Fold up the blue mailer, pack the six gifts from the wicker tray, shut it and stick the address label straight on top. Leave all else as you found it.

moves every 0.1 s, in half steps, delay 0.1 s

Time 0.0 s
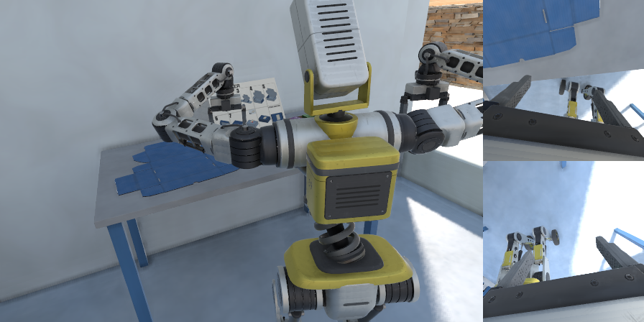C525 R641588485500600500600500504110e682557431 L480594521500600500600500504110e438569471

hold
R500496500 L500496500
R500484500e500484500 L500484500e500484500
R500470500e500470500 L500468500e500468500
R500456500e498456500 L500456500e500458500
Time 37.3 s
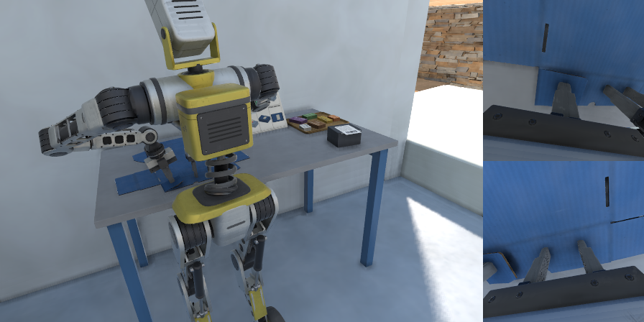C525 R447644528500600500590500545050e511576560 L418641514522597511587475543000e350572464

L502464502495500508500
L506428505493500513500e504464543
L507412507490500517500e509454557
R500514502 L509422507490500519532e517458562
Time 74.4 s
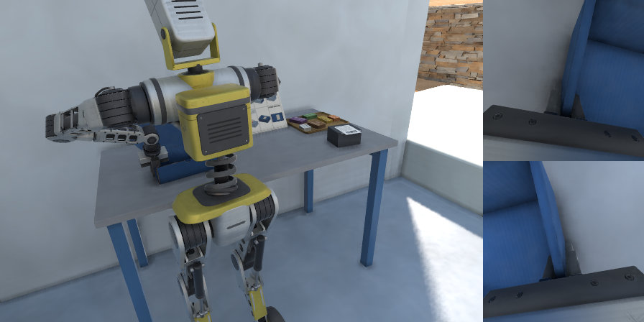C525 R453642561485594531589500545009e523559565 L396642532483593532589500545010e352565474

L498532502
L498536502
L498536502
hold
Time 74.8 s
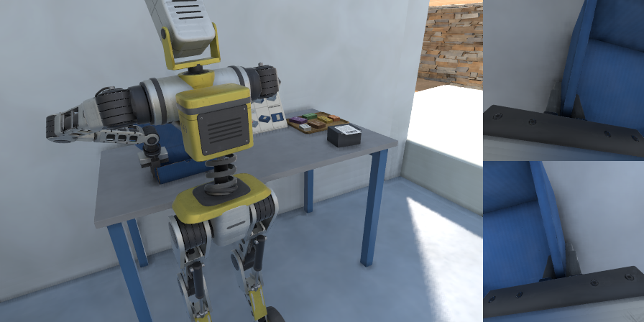C525 R453642561485594531589500545009e523559565 L396642532484594531589500546010e352566474

hold
hold
hold
R500508500504502502508 L498518502
R500500496504502502504 L498502502502502500504
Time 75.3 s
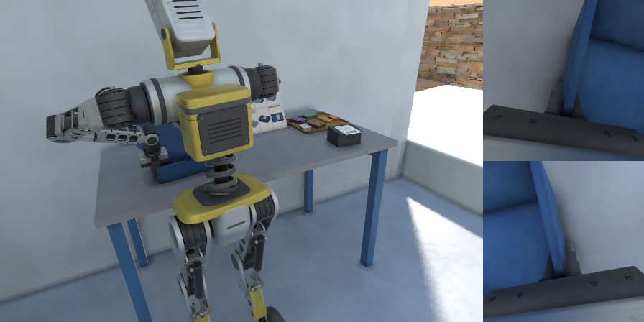C525 R453642561485594531589500545009e523559565 L396642532484594531589500545009e352566474

R500498496 L498500504
L498498504
hold
R498498500 L500498502500498500500
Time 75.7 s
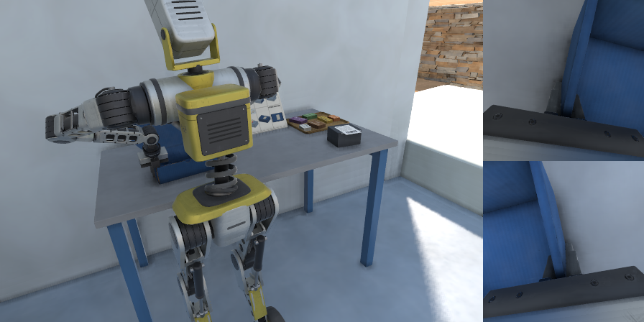C525 R453642561484593532590500544009e523560565 L396642532484593532590500544009e351566473

R496482502e500480504 L498482502
R496464504500498500500e502474504 L496464502
R492464505e502476504 L494466503500498500500
R487476509500498500500 L491476507500496500500
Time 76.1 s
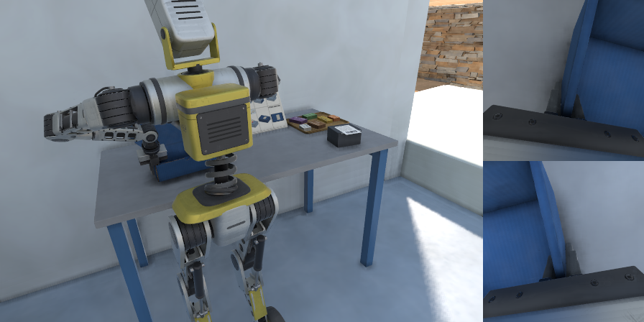C525 R452637561484593532589500545009e523556565 L396637532484593532589500545009e350563473

R483482515500496500500 L485484511
R481486514 L485486511500496500500
R487492509 L490492505
hold
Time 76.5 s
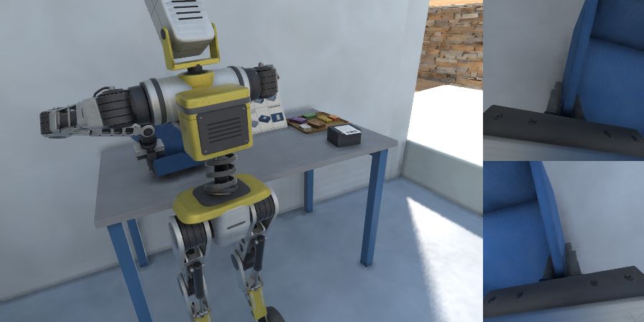C525 R449633564484593532588500547009e521554566 L393633534483594531588500547009e350561472

R498500500
hold
hold
B499500504
B499500511
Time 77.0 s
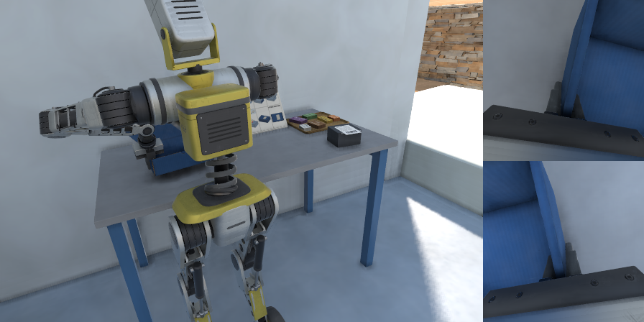C525 R448633564483593532588500547009e521554566 L392633533483593531588500548009e349561471

R500500498 B498500518
B497500526
L500500500 B495500533
R498500498 B495500540
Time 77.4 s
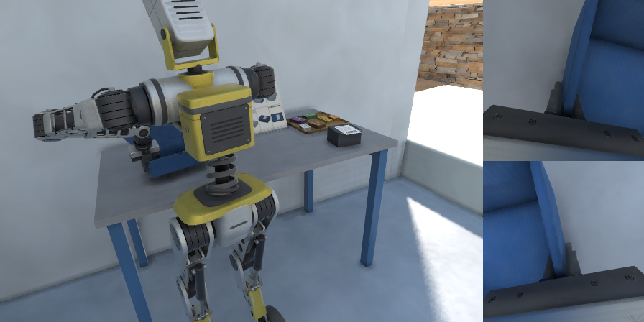C525 R440633560481593530584500555009e513554568 L386633525480593530584500555009e349561461

R498500500500498500500 L500500500500498500500 B494500546
R498500500 B493499553
L500500500 B493499558
Le500494502 B492500564
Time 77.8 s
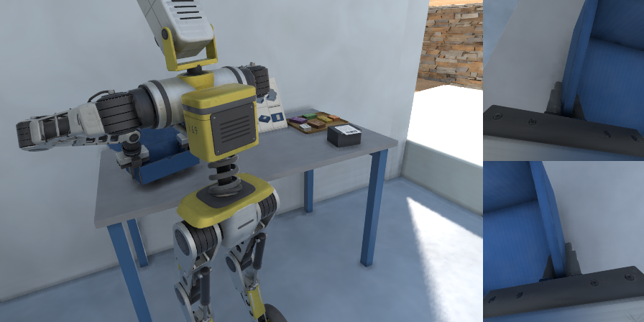C525 R426633553477593527575500566009e497554571 L379633510477594526575500566009e351561440

R498500498 B492500568
L498500500 B491499573
B490499576
B490499579
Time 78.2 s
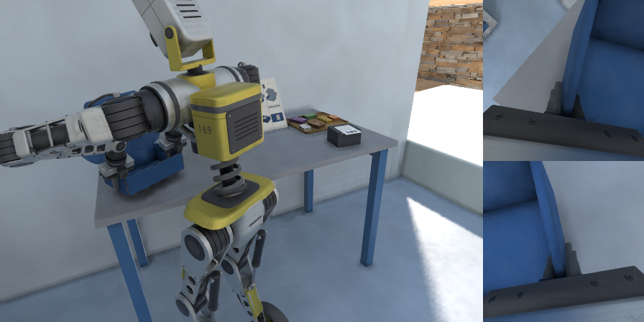C525 R408633538472593521559500581009e473553571 L371634486471594521559500581009e360560411

B490499581
B490499583
B489500584
B489500584
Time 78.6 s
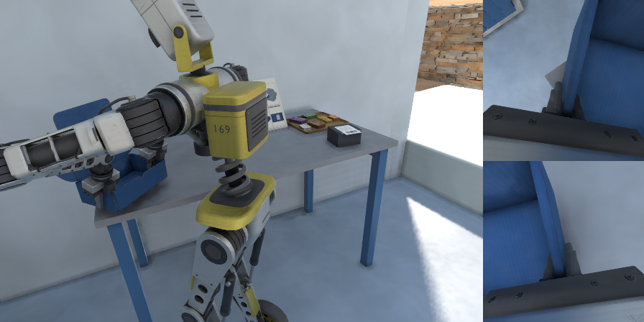C525 R391633513467593512534500594009e447553564 L369634453467594512534500594009e376560382

B490499583
B490499582
B490499580
B490499578
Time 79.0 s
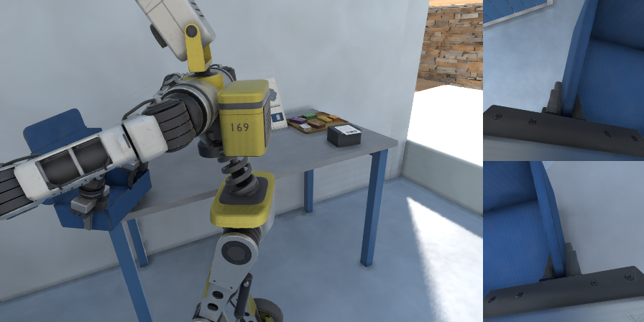C525 R382633491465593505513500599009e423553551 L374634428465594505513500599009e400560357

B491499574
B491500570
B492500566
B492500562
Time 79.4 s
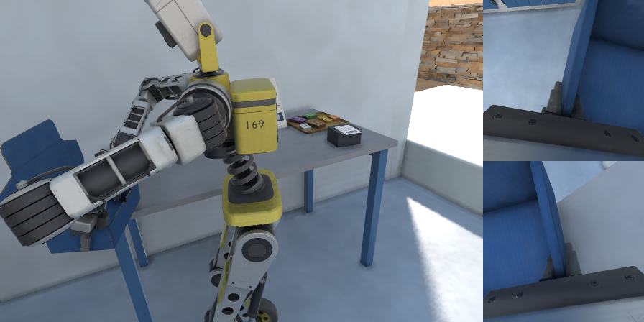C525 R379633466465593497489500599009e406553536 L386633402465594496489500599009e425560341

B493499556
B494499549
B495500543
R500500500 L498500502 B495500537
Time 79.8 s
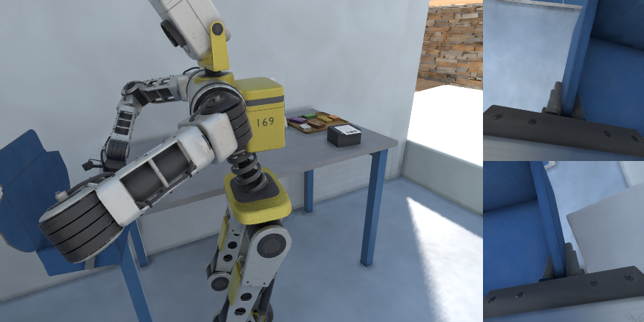C525 R379633450466593491475500597009e396553523 L396633389466594491475500597009e444560333

B496500530
B497500522
B498500514
R500500502 L498500502 B499500507
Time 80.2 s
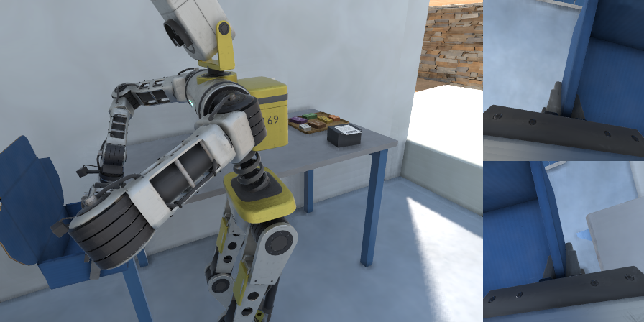C525 R380633444466593490470500595009e392553516 L400634384466594489469500595009e454560331

B498500502
B492500502
B483500504
B475500507
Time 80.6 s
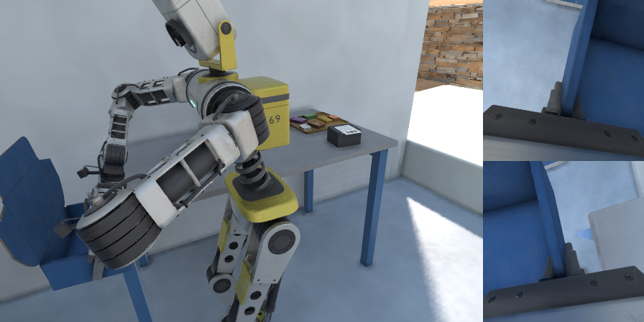C525 R385634445466594489469500595009e394553517 L405634384467594489468500595009e458560332

B468500509
B461499511
B454499513
R504498500 B448499515
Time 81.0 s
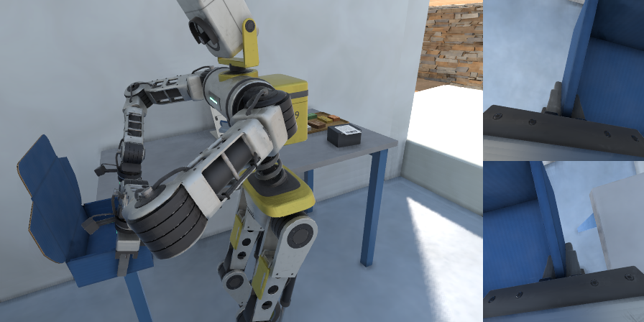C525 R399634447467594488466500594009e408553519 L421634387467594488466500594009e477560336

B443500516
B439499517
B435499518
B432499519
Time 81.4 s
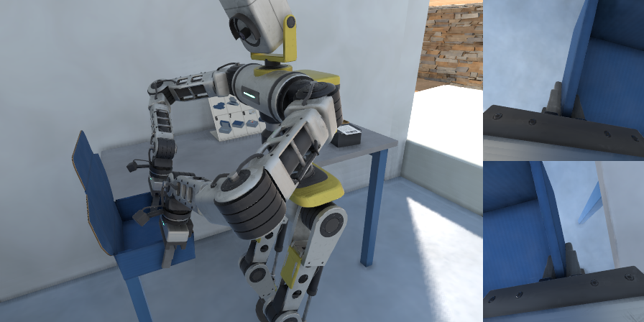C525 R424633451467593487461500592009e429554523 L449634392467594486461500592009e507560344

B430499519
B429499520
B428499520
B429498520
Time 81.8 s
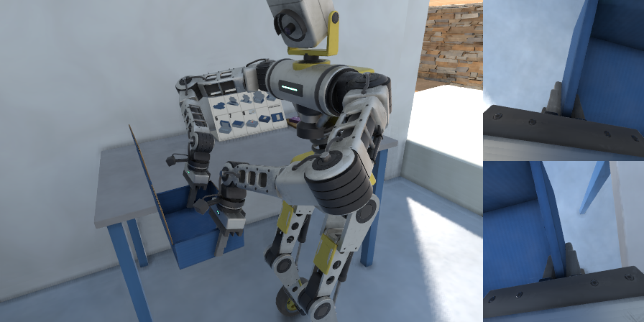C525 R453633457468593485456500590009e454554529 L482634400468594484456500590009e543560355

B431498519
B433499518
B436499517
B440499517
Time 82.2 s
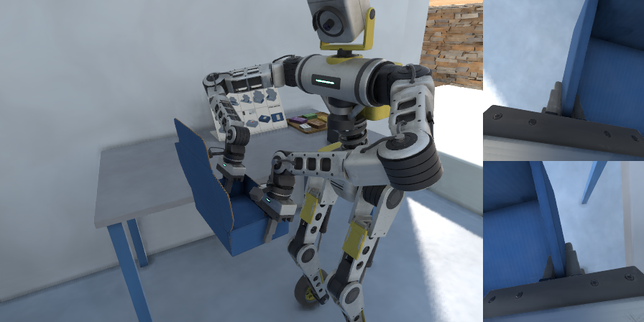C525 R480633465469593483451500587009e477554537 L512633409469593483451500587009e575560368

B446499516
B451500514
R500500498500500500500 B457500512
B464500510
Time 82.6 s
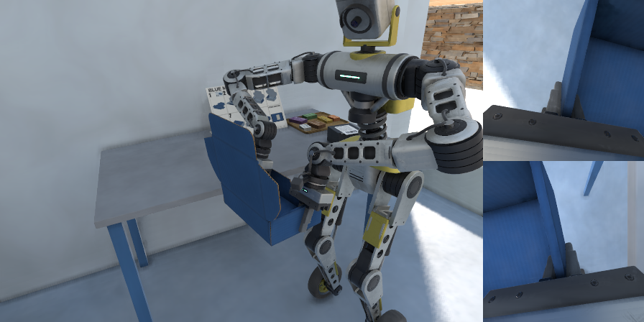C525 R500633471470593481447500585009e493554543 L534633417470593481447500585009e599560379

B471500508
B479500506
B486500503
hold
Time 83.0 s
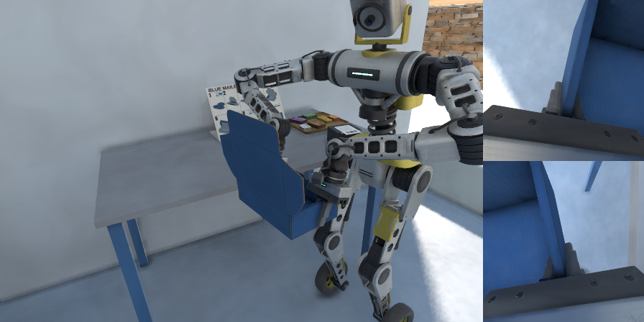C525 R509633474470593481446500584009e501554546 L544633421470593481445500584009e610560384

B499500497
B501500491
B500500483
B500500475
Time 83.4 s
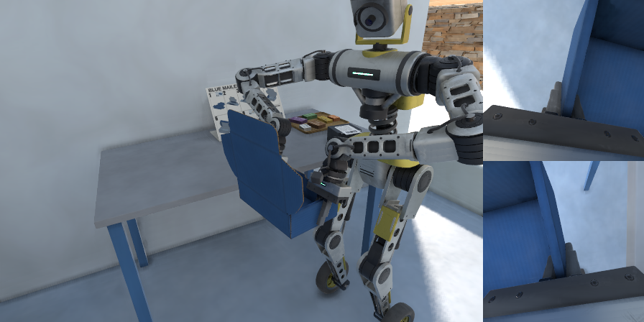C525 R508633478469593482449500586009e502554549 L541634424470594482448500586009e607560384

R500500502 B499500468
L498500502 B499500461
B500500454
B500500448
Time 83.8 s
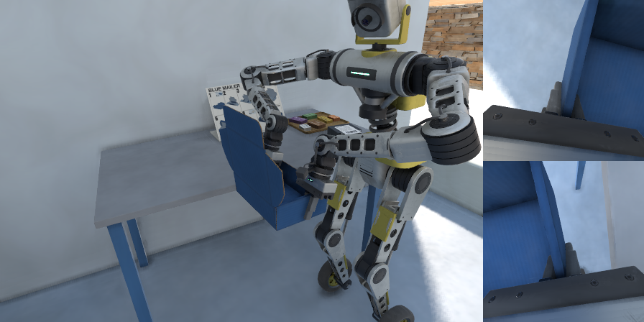C525 R505633492467593486460500592009e508554563 L532633434468593486460500591009e593560386

L498500502500500500500 B500500442
B500500437
R502498500 B500500432
B500500428
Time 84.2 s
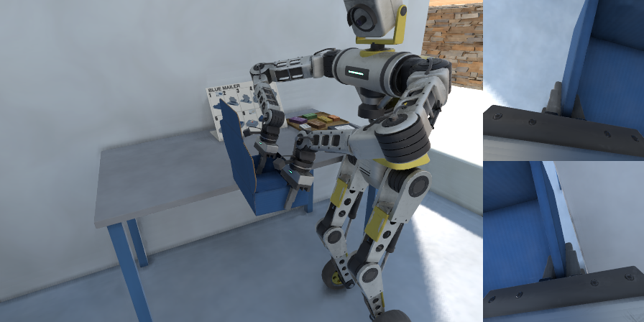C525 R505633514465593493479500598009e521554582 L519634452465594492478500598009e571560393

R500498500 B500500424
B500500421
B500500419
B500500417
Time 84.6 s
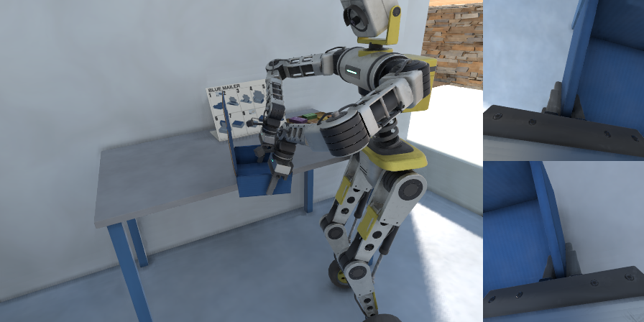C525 R509633537464593500499500600009e541554602 L510633473465594500499500600009e545560407

B500500416
B500500416
B500500417
B500500418
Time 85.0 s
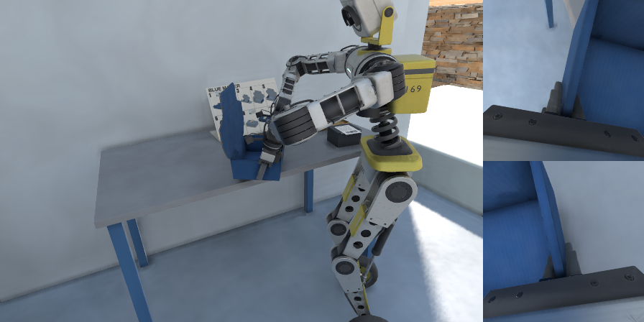C525 R520633563466593509524500597009e568553618 L505633501466594509524500597009e523560428

B500500419
B500500422
B500500425
B500500429
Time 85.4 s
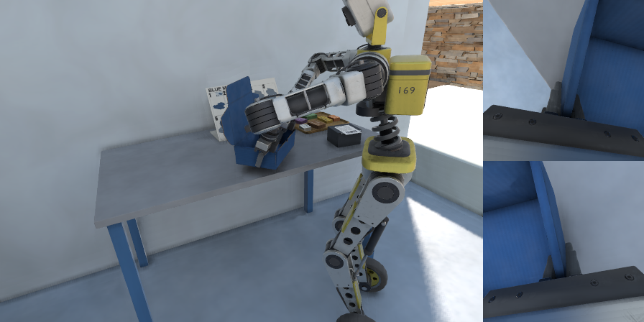C525 R537633584469593517547500588009e596553626 L507634527469594516546500589009e507560452

B500500433
B500500438
B500500444
B500500450
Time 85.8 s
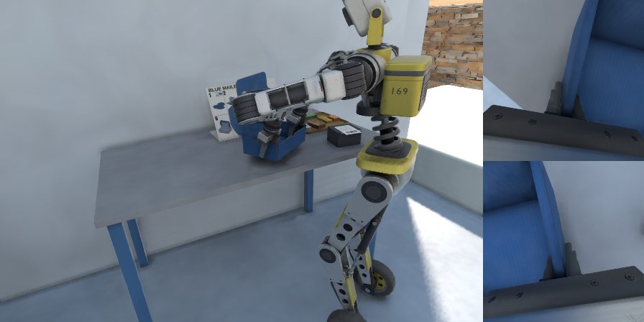C525 R553633598472593522562500578009e619553628 L513634548472594522562500578009e499560473

R498500498 B500500456
B500500463
L500500500 B500500470
B500500477
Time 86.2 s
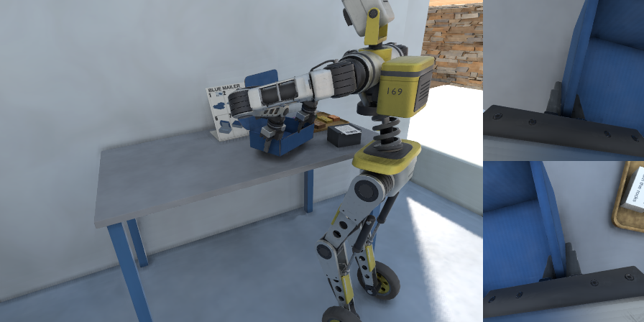C525 R565633605475593526572500570009e633554627 L519634560475594525572500570009e496560487

B500500485
R498500498 L498498498500498500500 B500500492
hold
L500500500
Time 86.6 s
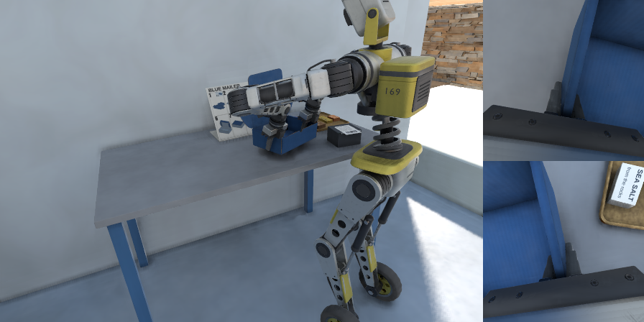C525 R567633606476593526573500568009e636554626 L520634562476594526573500568009e495560491

hold
hold
R500504500 L500504500500500500500
R500522500 L500522500
R500542500500498500500 L500542500
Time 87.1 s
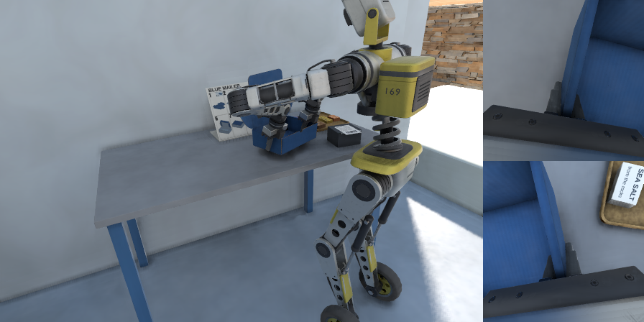C525 R567635606476593526573500568009e636555626 L520635562476594526573500568009e496561491

R500542500 L500542500502498500500
R500528500 L500528500
R500514498 L500514500
R500504498500500500514 L500504500500500502514
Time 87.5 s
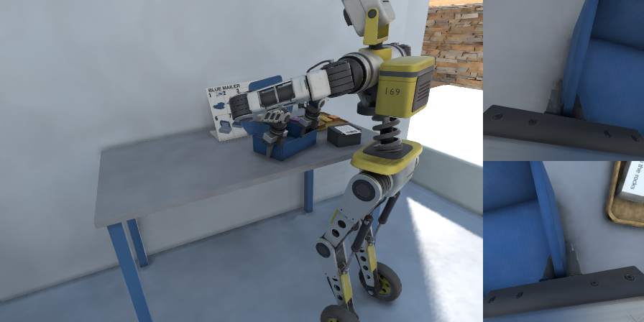C525 R567642606476593526573500569009e635559625 L520642562476593526573499569009e497565491

R500502500500500500513 L500502500500500502513
hold
hold
R502496498 L502496496
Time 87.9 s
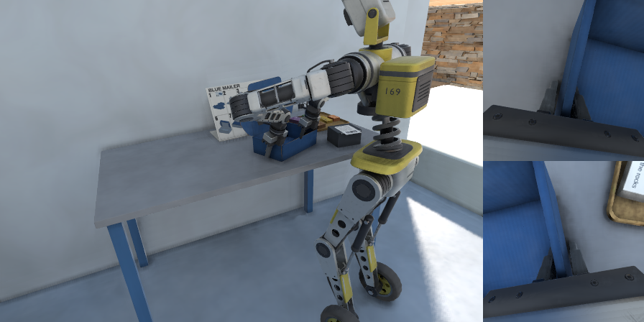C525 R567642605476594526573500569022e635559625 L520642562476593526573500569022e497565491

R511462491 L511462487
R520424482e519458510 L520422478e487460485
R528406476e525446510 L523400470500498500504e486448481
R534408477500500500510e531448509 L519404462498498498512e486450471
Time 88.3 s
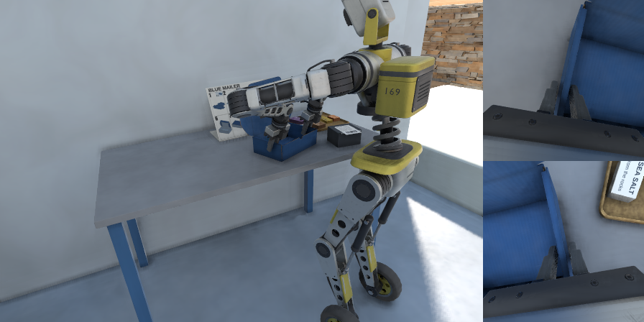C525 R571626601475593526573500569022e639552627 L525625557476593526572500569034e495558488

R551420490496500496500 L503420442496500496500
R570434502495500494518 L487438421493500493512
R585446511493500491500 L476450408491500493500
R591456518491500491512 L472456405489500491512
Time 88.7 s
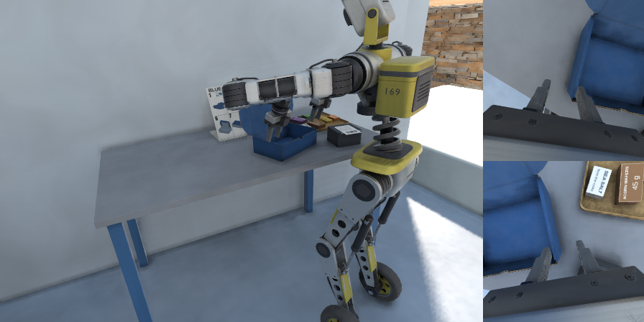C525 R584613601478595522572500569046e655543627 L522613542479595523572500569046e493550471

R592460522489500489500 L470460403489500491500
R593460520489500489513 L470462403489500491512
R593458520491500489500 L468462403489500491500
R589462520491500489500 L472462409491500491500
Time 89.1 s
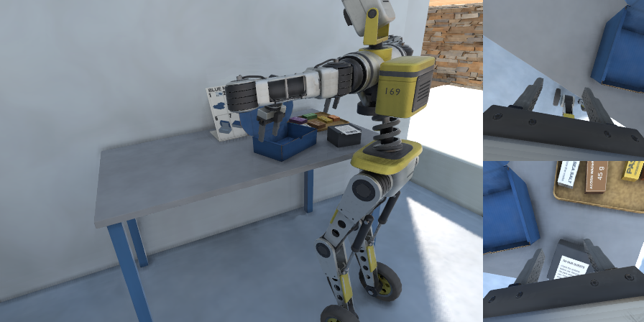C525 R607603606486598514572500569071e680541620 L515604519486598515572500569070e499545445

R555478511 L483476442
R520492504 L494492479496500498500
hold
hold
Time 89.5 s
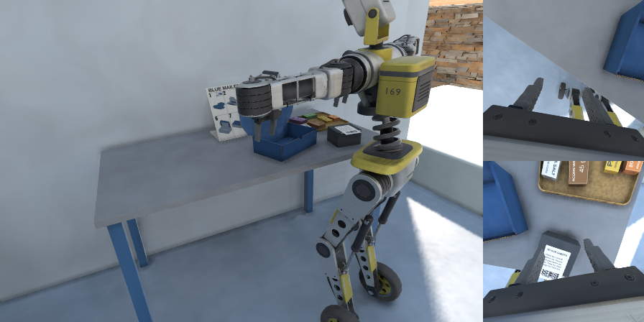C525 R611601607488598513572500569071e688542616 L513601514488598513573500569070e504545437

hold
hold
L498500498
R502500502
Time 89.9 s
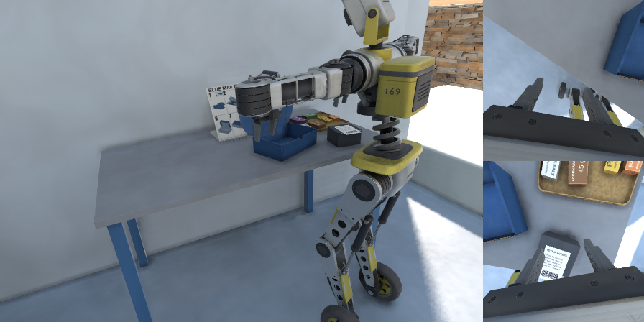C525 R611601607488598513572500569071e688542616 L513601514488599513573500569070e504545437

hold
R500500500
hold
hold
